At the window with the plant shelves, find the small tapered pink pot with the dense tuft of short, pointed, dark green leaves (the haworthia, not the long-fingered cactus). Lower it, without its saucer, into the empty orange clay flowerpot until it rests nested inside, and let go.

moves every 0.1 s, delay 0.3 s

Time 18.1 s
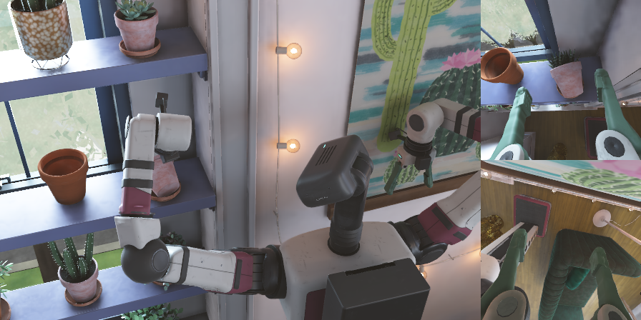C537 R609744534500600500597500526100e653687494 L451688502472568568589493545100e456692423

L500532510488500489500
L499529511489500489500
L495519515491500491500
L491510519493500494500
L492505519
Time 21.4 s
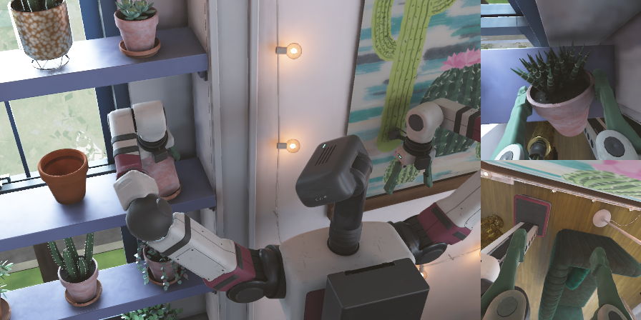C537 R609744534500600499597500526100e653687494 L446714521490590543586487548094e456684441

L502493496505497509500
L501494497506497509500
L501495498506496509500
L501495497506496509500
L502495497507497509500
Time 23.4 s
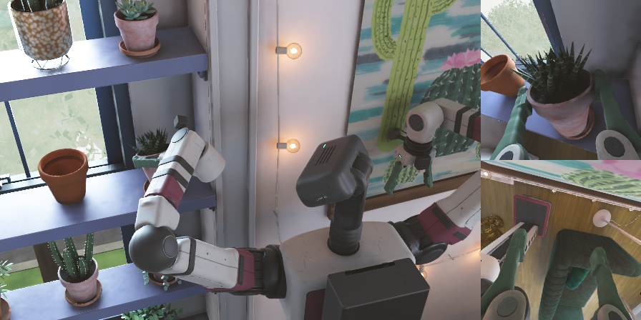C537 R609744534500600499597500526100e653687494 L447703518440541569577505564094e460687425

L500498500501500501500
L499494499502500501500
L498488498503499501500
L494481497506498502500
L491474497508497504500
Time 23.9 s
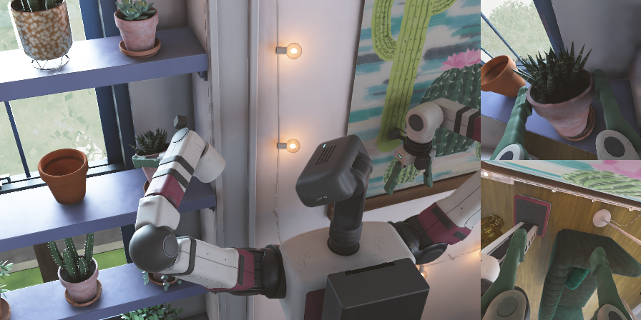C537 R609744534500600499597500526100e653687494 L447703518440540569577505564094e460687425

L484469496509495505500
L478466496510492507500
L471467496510490508500
L465472496508489508500
L460478496506487506500
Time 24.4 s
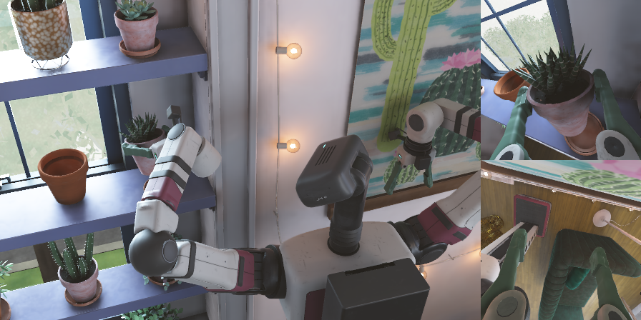C537 R609744534500600500597500526100e653687494 L439688517432525569571501570094e461687423

L455484496505485505500
L454490496503485504500
L454495495502485503500
L456499493502485503500
L459502492501485503500
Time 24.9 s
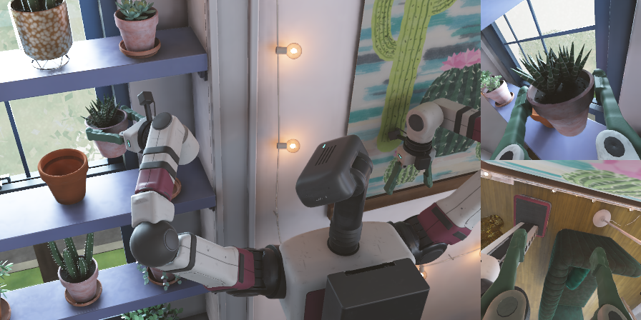C537 R609744534500600500597500526100e653687494 L419678515416510554554499584094e460686427

L466504493500488502500
L474505495500491501500
L482505496500493501500
L489504497500495501500
L496502498
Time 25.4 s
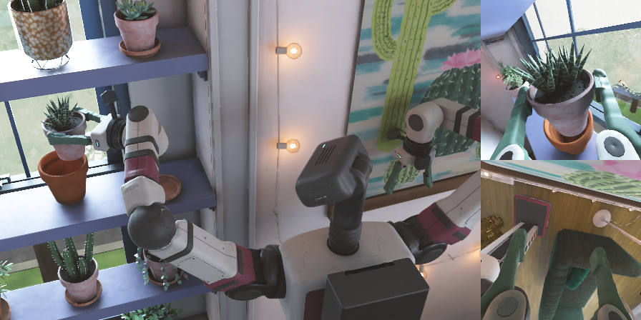C537 R609744534500600500597500526100e653687494 L397679512405505531531499595094e458683435

hold
hold
hold
hold
hold
L502498500
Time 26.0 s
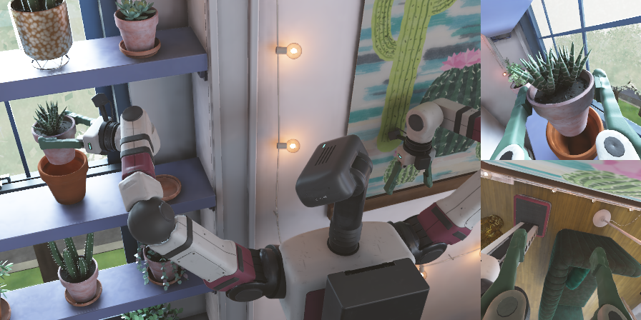C537 R609744534500600500597500526100e653687494 L392680511403505526526500597094e458683438

hold
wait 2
L501504500500499500500
L500509500500498500500
L500515501500497500500
L501520500500496500500
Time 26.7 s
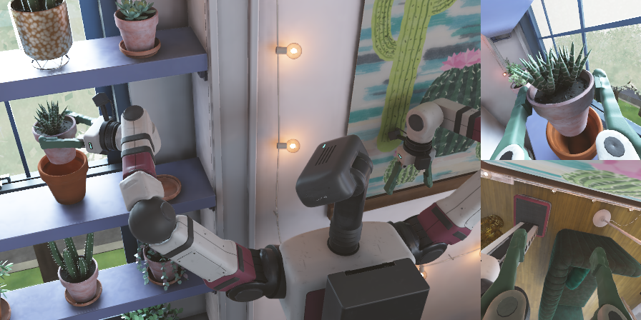C537 R609744534500600499597500526100e653687494 L393680511403505526526500597094e458683438

L501522500500496501500
L501522500500496501500
L501519499500497500500
L501514499500498500500
L501510499
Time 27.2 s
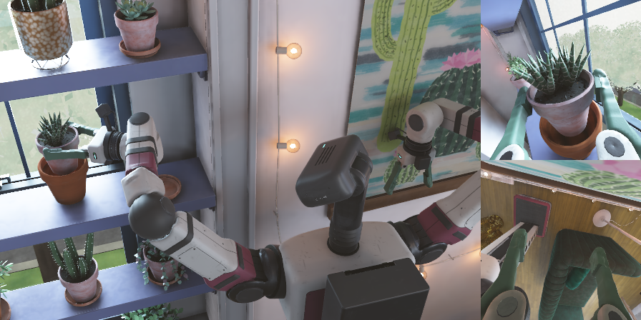C537 R609744534500600500597500526100e653687494 L392689511402504520520500598094e458682441

L501507499500499501505
L501506499
L501505499500499500500
hold
L501500500
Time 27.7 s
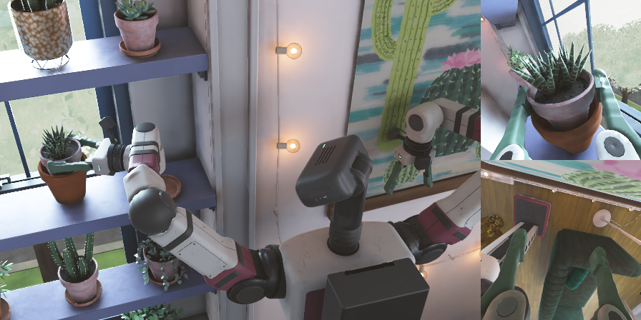C537 R609744534500600500597500526100e653687494 L392698511401503516516500599094e457682444

hold
hold
hold
hold
L500501499500500500510
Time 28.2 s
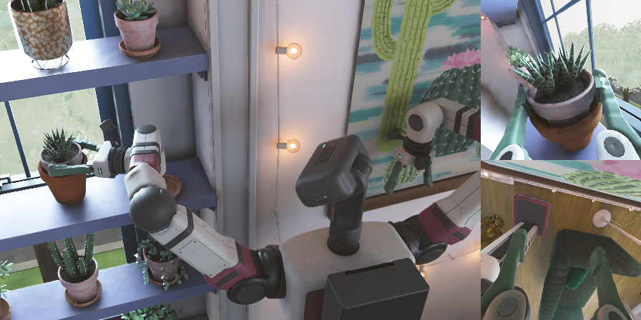C537 R609744534500600500597500526100e653687494 L393699511401504515515500599094e457682445

L500502499
hold
L501500500
L501501500
hold
L499500500
hold
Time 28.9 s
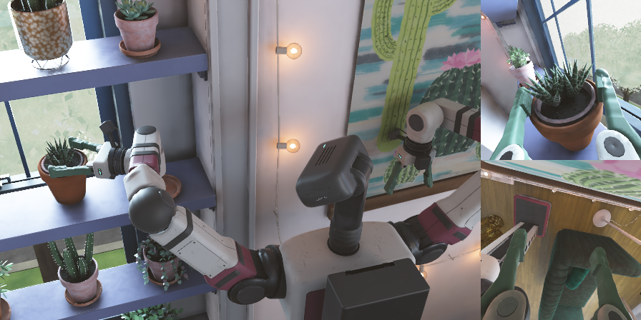C537 R609744534500600500597500526100e653687494 L392700511401503515515500599100e457682445

L501499500
L502499499
L506499499
L510500499500501500500
L514499498
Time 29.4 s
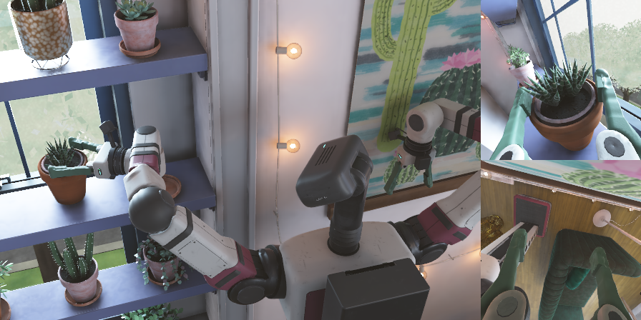C537 R609744534500600500597500526100e653687494 L392700511401504515515500599100e457682445

L517497496500502500500
L524494494500503498500
L530492491500503496500
L534488488499504495500
L535486487498506494500
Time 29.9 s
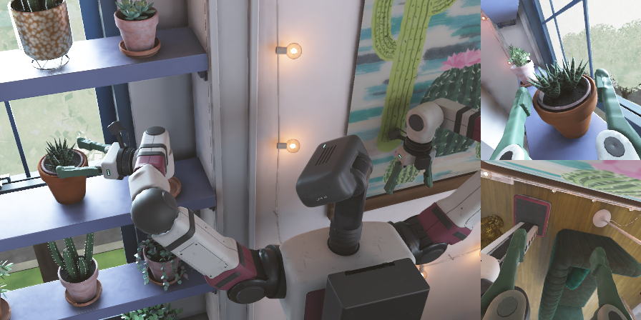C537 R609744534500600499597500526100e653687494 L400699509402504518518500598100e459682441

L531488488498506494500
L525492489498505495500
L518495492499504497500
L511497496499503498500
L505499498
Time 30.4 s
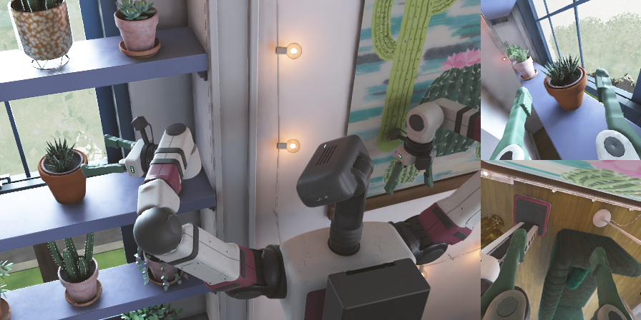C537 R609744534500600499597500526100e653687494 L417693504404513526526499596100e462683430

hold
L500500500
hold
hold
hold
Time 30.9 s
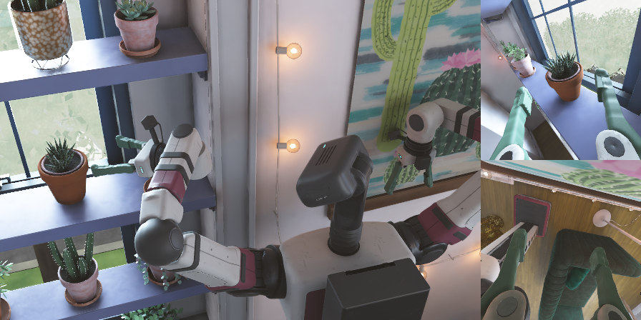C537 R609744534500600500597500526100e653687494 L422692501406517530531500595100e463684426

hold
L499500500
hold
hold
hold
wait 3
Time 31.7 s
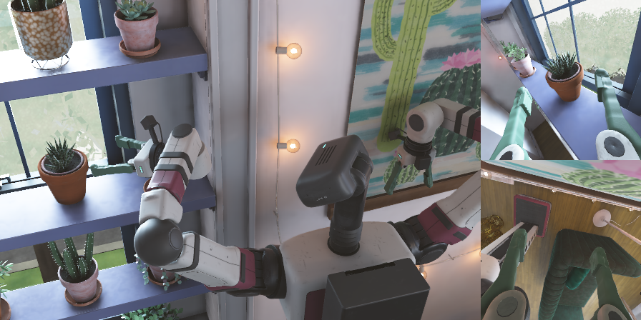C537 R609744534500600500597500526100e653687494 L422692501406517530531500595100e462684426

hold
hold
hold
hold
hold
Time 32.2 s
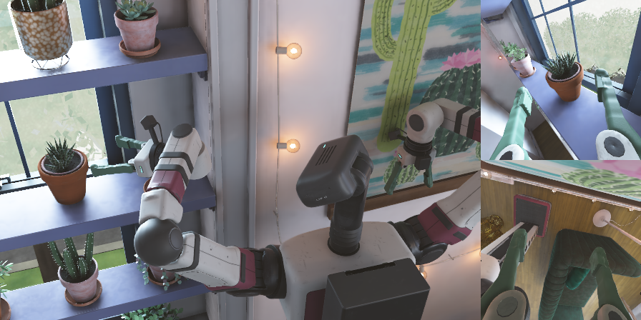C537 R609744534500600500597500526100e653687494 L422692501406517530531500595100e462684426

done
